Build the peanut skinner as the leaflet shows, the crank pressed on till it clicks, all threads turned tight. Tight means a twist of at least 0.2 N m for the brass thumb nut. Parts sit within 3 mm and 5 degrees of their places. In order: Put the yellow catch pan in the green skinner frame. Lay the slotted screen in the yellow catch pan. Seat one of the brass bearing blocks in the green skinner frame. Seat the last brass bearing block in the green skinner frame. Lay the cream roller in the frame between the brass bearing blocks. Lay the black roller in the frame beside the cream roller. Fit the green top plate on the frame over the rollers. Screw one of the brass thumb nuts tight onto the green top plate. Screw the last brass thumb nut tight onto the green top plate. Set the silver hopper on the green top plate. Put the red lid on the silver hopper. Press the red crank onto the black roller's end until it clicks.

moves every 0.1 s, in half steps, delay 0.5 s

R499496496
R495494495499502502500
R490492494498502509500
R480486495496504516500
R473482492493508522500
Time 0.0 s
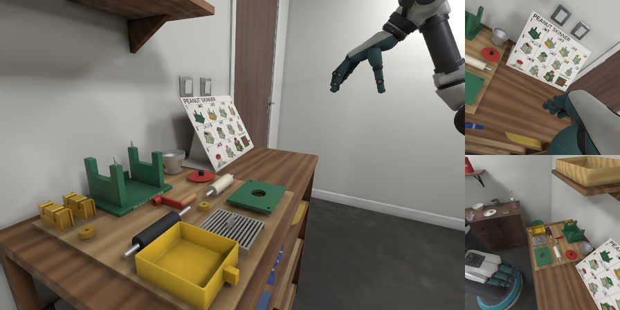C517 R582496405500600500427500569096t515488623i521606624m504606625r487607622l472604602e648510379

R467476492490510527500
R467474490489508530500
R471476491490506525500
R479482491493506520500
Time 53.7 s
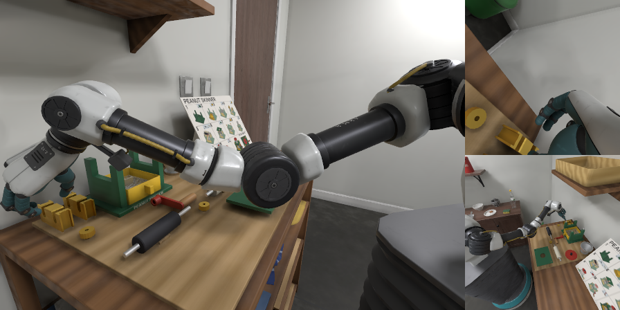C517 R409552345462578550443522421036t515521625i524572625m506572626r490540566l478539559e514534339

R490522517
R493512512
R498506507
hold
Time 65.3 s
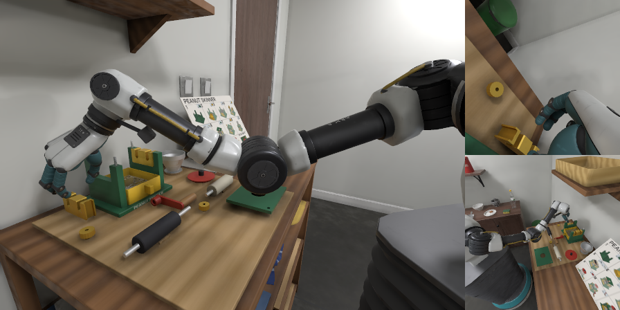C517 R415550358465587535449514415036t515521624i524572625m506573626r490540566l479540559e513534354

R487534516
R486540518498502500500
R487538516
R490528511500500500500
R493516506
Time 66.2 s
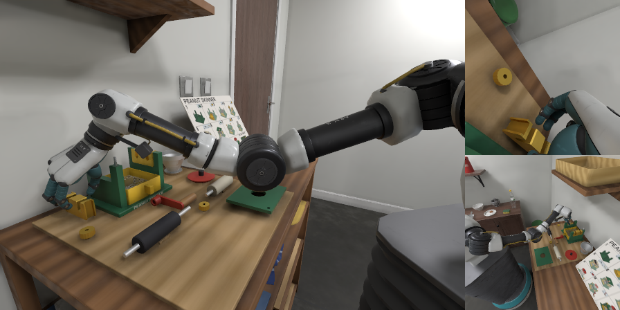C517 R411560362466587535448513415036t515521624i524572625m506573626r490540566l479540559e513534356

hold
Rt500505500i500495500m500494499
hold
Ri500495500m500494500
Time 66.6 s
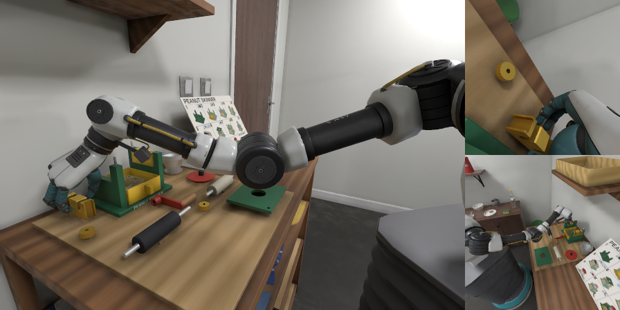C517 R410562363465587535449514415036t515521624i524572625m506573626r490540566l479540559e513533356

Rt500504500i500495500m500496500
Rt500504500i500495500m500496500
Ri500495500m500495500
Rt500501500i500500499m501500500
Rt500510497i499495498m500496498r500500499
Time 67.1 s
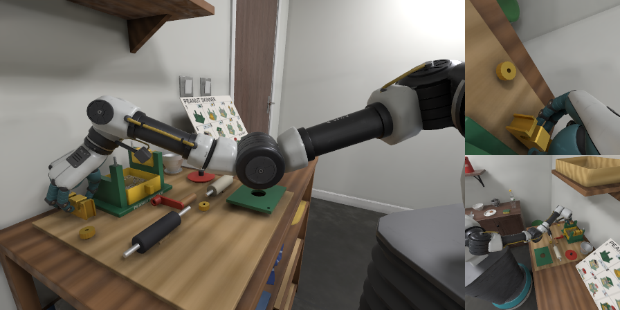C517 R410562363465587535449514415027t515525624i524568625m506568625r490540566l479540559e513533356

Rt502521493i499491497m500492496r500500497l500500498
Rt503528489i498486496m499487494
R501494498t503526490r500500497l501500497
R501488498m499487494r500500497
R503480497i498486495l501500498
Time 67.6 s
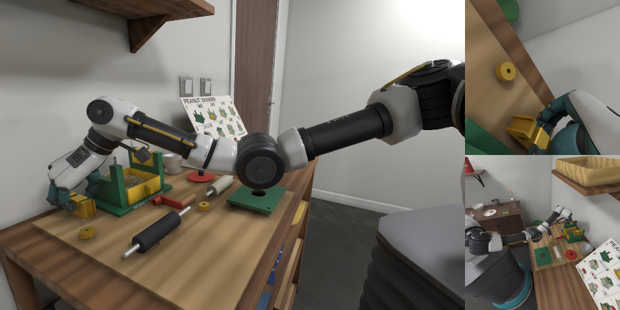C517 R410562363465587535449514415022t515527625i524564626m506564626r490540566l479540559e513533356

R503466497r500500497l500500498
R504450499
R504436499t501525491i498485495r500500497l500500498
R506424500499500502500
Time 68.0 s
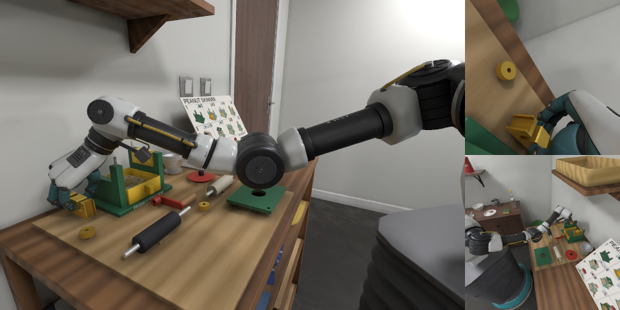C517 R410562363466587535449514415018t516531624i524563625m506564625r490540563l479540557e513533356

R509416502493500504500r499501498l500501498
R515414509489498505500
R523418517485498508500
R532424527480498511500r500501499l500501499
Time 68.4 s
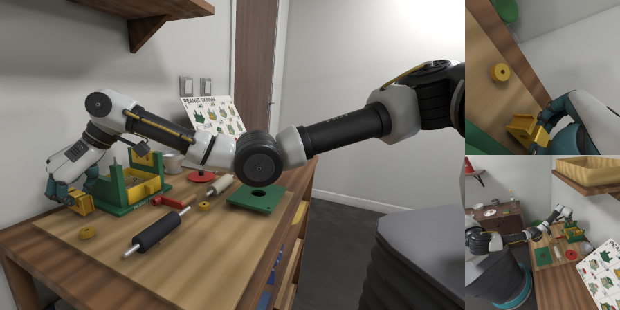C517 R410558363466587535449514415018t516531624i524564625m506564625r491540560l479540554e512531356

R538438536476496512500
R543454541474496513500
R543470539476496512500t502525490r500502499
R540482535480498511500
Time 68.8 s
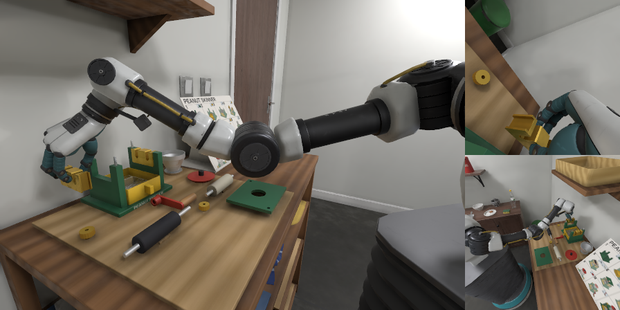C517 R411543363464588531449509415018t516531624i524564625m506564625r490540557l479541552e510527358

R531492525487498507500
R522498515491498504500
R511496503
hold
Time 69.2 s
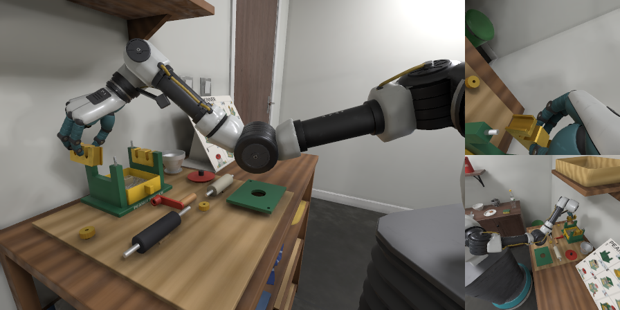C517 R417531370456588517451492413018t516531624i524563625m506564625r490541556l478542551e514530371

hold
R504494499
hold
hold
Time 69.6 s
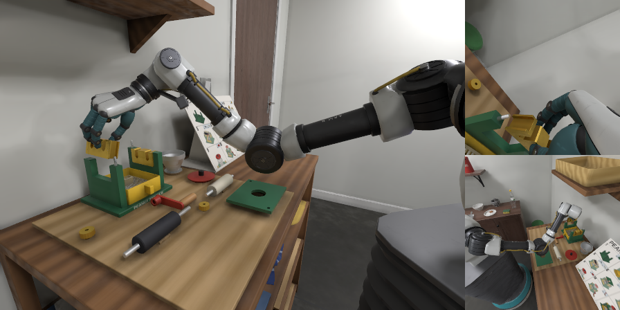C517 R423530375451587507453480414018t516531624i524563625m506564625r490543556l478542551e521535384

R503498497502500500500
R503500497
R503504497503502497500
R504504499
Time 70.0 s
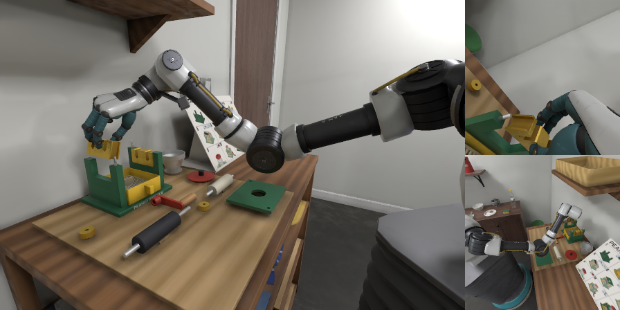C517 R423530375451587506453479414018t516531624i524563625m506564625r490543556l478542551e522535385

R503504497
R503502497
R503500495
R500496494
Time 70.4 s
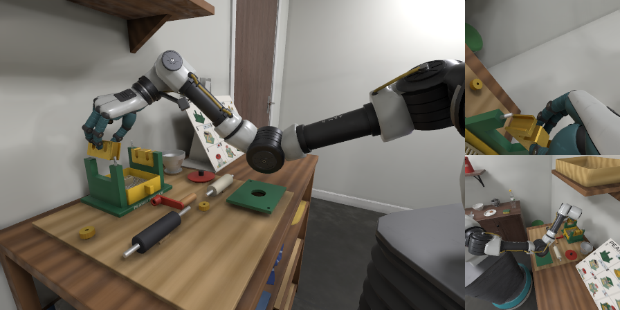C517 R423531375451587507453480414018t516531624i524563625m506564625r490543556l478542551e522535384

R500494492502500500500
R500494492505500497500
R500496490511500495500
R499498488516500492500
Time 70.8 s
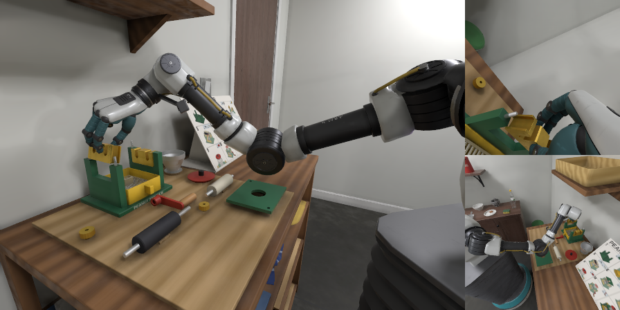C517 R423533375452587508452482414018t516531624i524563625m506564625r490543556l478542551e522536384

R499500488520500491500
R499504488522500488500
R500508490522500488500
R502512491518500491500
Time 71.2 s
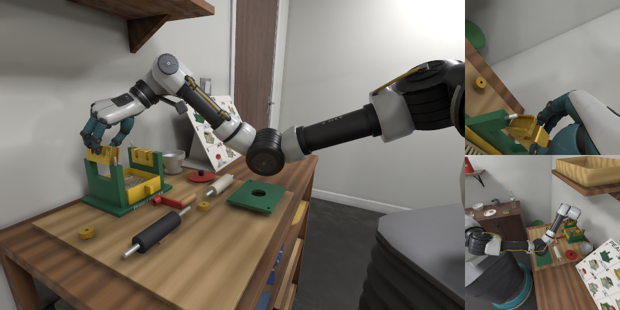C517 R422534374452587509452483414018t516531624i524563625m506564625r490543556l478542551e521536382

R503518495511500495500
R504520499
R504522501
R504518499
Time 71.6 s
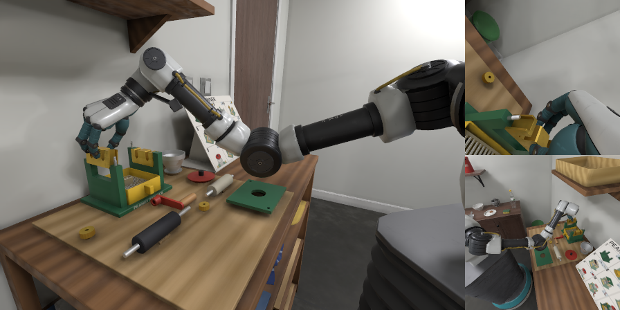C517 R421535373459589521451498413018t516531624i524563625m506564625r490543556l478542551e516534374

R504510499
R503502497
hold
hold
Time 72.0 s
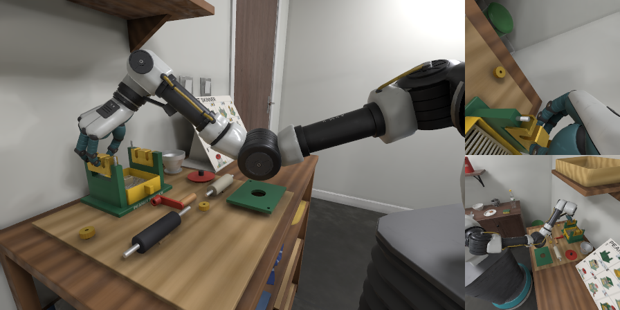C517 R421540373463588529451508413018t516531624i524563625m506564625r490543556l478542551e515534369

R504496499t502519493i498489496m499490496
Rt500507498i499496499m500497499
Rt500499500i500501500m500501500
Rt500497500i500503500m500503500
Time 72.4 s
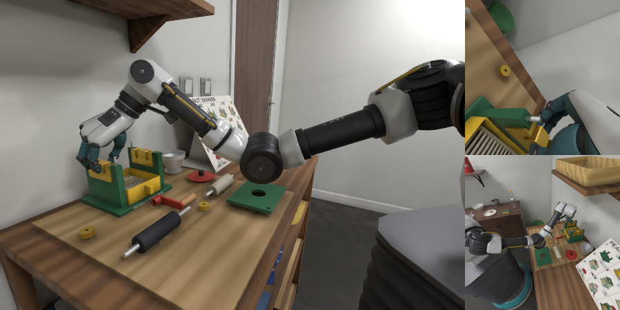C517 R421543373463588529451508413018t516531624i524563625m506564625r490543556l478542551e516536370

Rt500495500i500505500m500505500
Rt500493500i500507500m500507500r500498504l500499501
R503496497i500505500m500505500r500499504l500498505
Rt500497501i500502500m500502500r500498507l500499504
Rl500499503
R503494497r500500504l500500502
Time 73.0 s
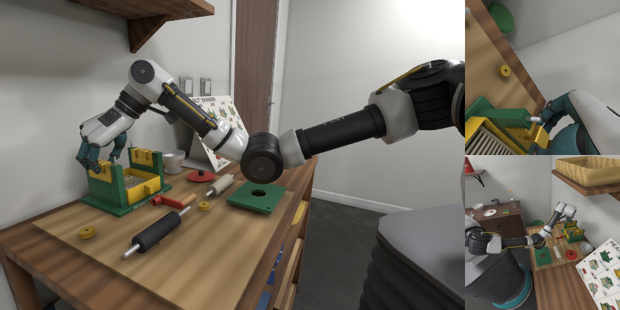C517 R421543373463588529451508413021t516529624i524565626m506565625r490543556l478542551e516536370

R505490497r500500502
R507482496r500500502l501500502
R509474494
R509468494r500500502l500500502
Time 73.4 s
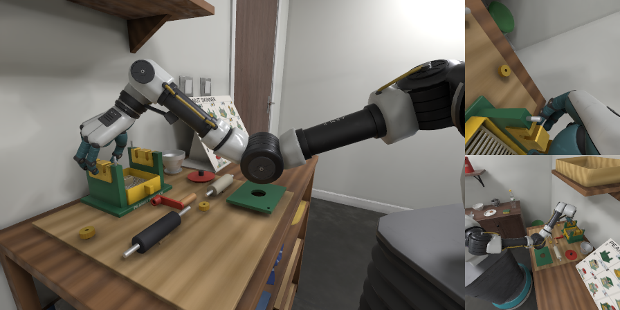C517 R421543373463588529451508413035t515522624i524572625m506572625r490541560l478540555e516536370

R508468492r500500501l500500502
R507472494
R505478497l501499501
R505486497
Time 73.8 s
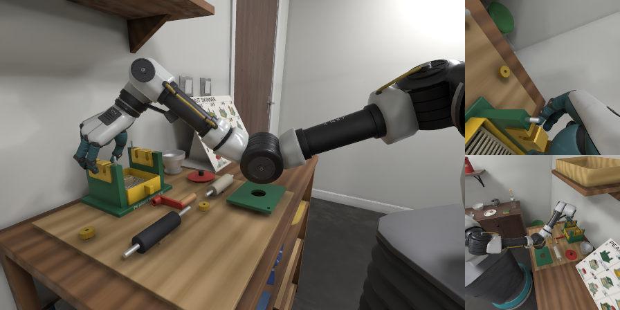C517 R422542372463588529451508413034t515522625i524571625m506571625r490541565l478540557e516536370

hold
hold
R502496500
hold
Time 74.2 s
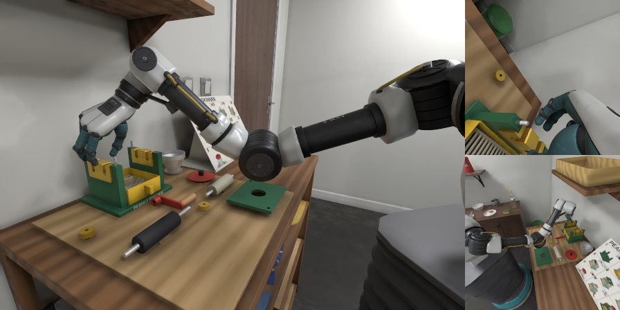C517 R423537371463588529451508413034t515522625i524571625m506571625r490540566l478540559e515534369

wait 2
R503498497e504496499
Re506490499
Re508486500
Re510484500
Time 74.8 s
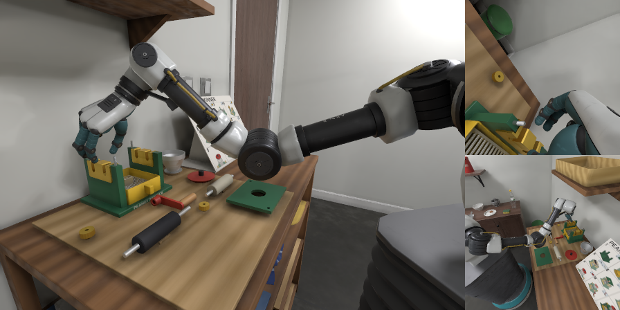C517 R423536371463588529451508413034t515522625i524571625m506571625r490540566l479539560e515533369

R502500500e512482499
Re512478499
Re514476499
Re516472498
Re516470498
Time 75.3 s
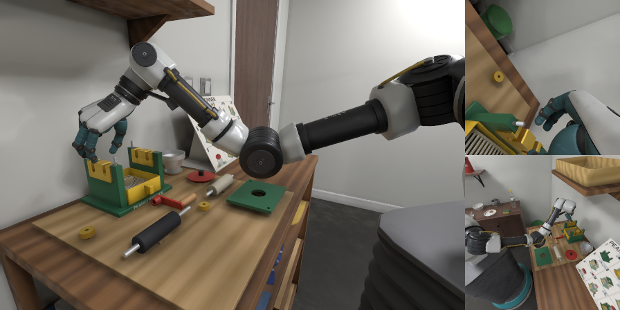C517 R423536371463588529451508413034t515522625i524571625m506571625r490540566l479539560e516532369

Re516470498
Re516470498
Re514468499
Re514468499
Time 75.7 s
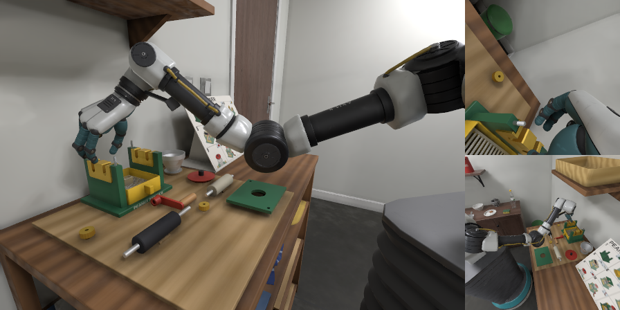C517 R423536371463588529451508413034t515522625i524571625m506571625r490540566l479539560e518528369

Re514468499
Re512466497
Re512466497
R504496499e512466497
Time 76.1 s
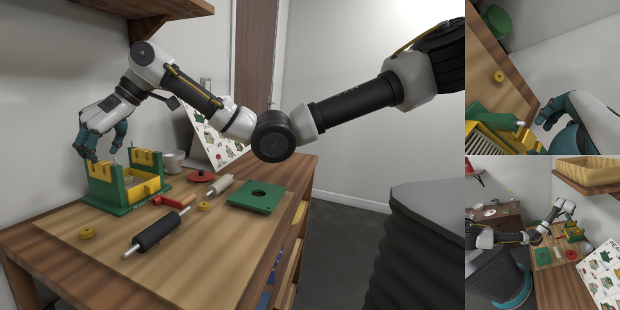C517 R423536371463588529451508413034t515522625i524571625m506571625r490540566l479539560e521522368

Re510466498
Re510464498
Re507464496
R503496497e507464496
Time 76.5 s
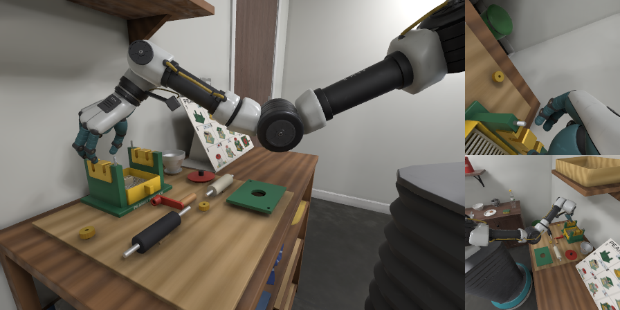C517 R423536371463588529451508413034t515522625i524571625m506571625r490540566l479539560e524516368

Re507464496
Re505462497
R504496499e505460497
Re503466497
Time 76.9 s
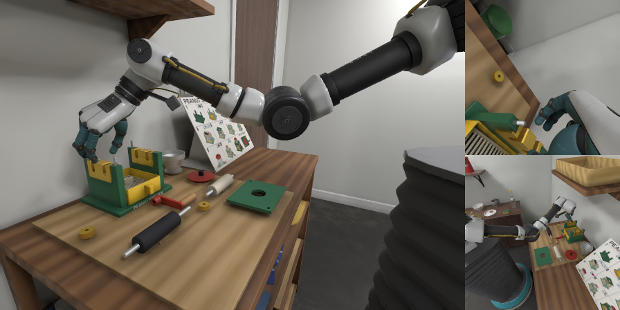C517 R423536371463588529451508413034t515522625i524571625m506571625r490540566l479539560e526509367

Re501474498
Re501482498
hold
R501492498e500490500
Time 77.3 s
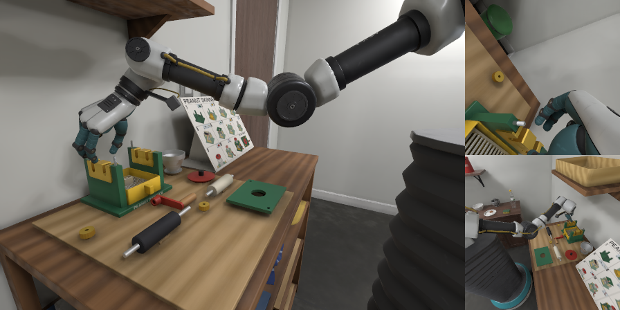C517 R423536371463588529451508413034t515522625i524571625m506571625r490540566l479539560e528502367

Re498492500
hold
R504494499
hold
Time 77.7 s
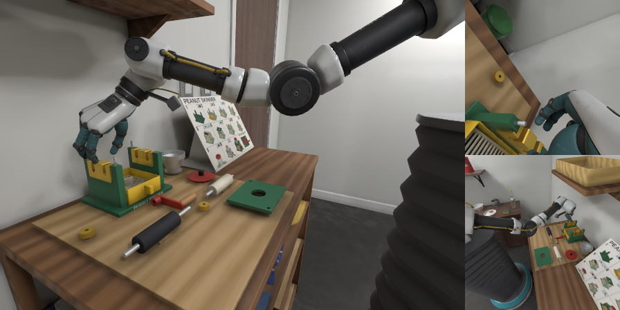C517 R423536371463588529451508413034t515522625i524571625m506571625r490540566l479539560e528497366

hold
hold
R511486501498506500500t500492500i500508500m500508500
R522478507496514501500
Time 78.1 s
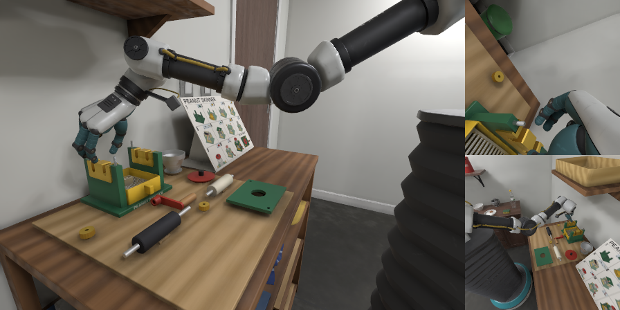C517 R423536371463588529451508413034t515522625i524571625m506571625r490540566l479539560e528495366

R541468515492524502500
R554458519488532503500
R572452525484542502500
R586452530482548502500
R595462534480552503500
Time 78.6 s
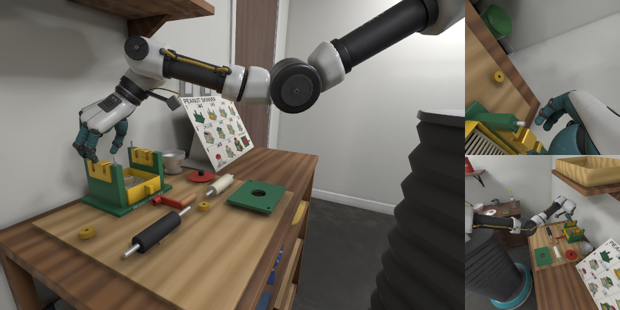C517 R424535371463588529450507414037t515521625i524573626m506573625r490540566l479539560e529496366

R600472537478554503500
R600488539478554501500
R600502537478554501500
R597518535480554501500
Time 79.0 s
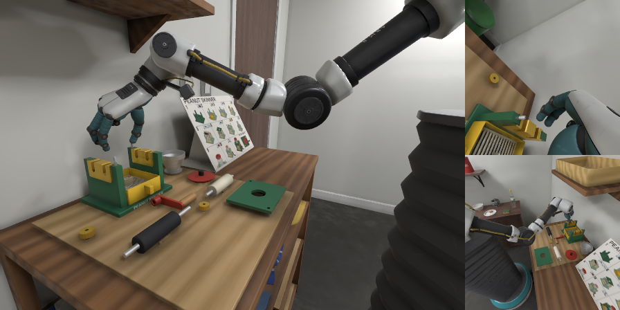C517 R434528375468590529433500426050t515514625i524579626m506579625r490540566l479539560e539506374

R593530534480552503500
R589544534480552503500
R584556531478554501500
R577566528478554501500
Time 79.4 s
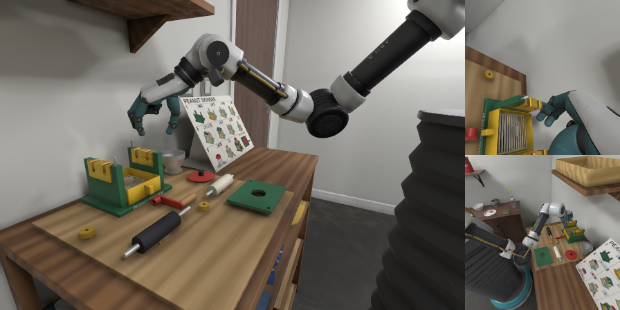C517 R454524383476593526411489456050t515514625i524579626m506579625r490540566l479539560e558512390

R571572528480552501500
R559568522482546502500
R548562519484540502500
R532544511488530501500
